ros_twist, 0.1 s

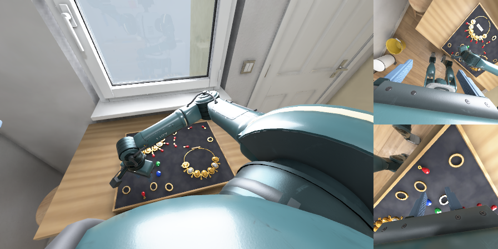R 387 -56 867, 0 0 -100, 82 57 0, 46. L 389 150 1276, 0 0 -100, 0 -100 0, 110. Base. Head -39 44. Camera 93 -52 1403, 56 -46 -69, -63 -77 0

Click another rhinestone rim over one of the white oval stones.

right_twist: {linear: {x: 0.054, y: 0.192, z: -0.029}, angular: {x: 0.02, y: 0.00, z: -0.78}}
right_gripper: {position: 0.046}
left_twist: {linear: {x: 0.000, y: 0.000, z: 0.000}, angular: {x: 0.00, y: 0.00, z: 0.00}}
left_gripper: {position: 0.110}
cmd_vel: {linear: {x: 0.000, y: 0.000}, angular: {z: 0.00}}
head: {pan: 0.00, tilt: 0.00}
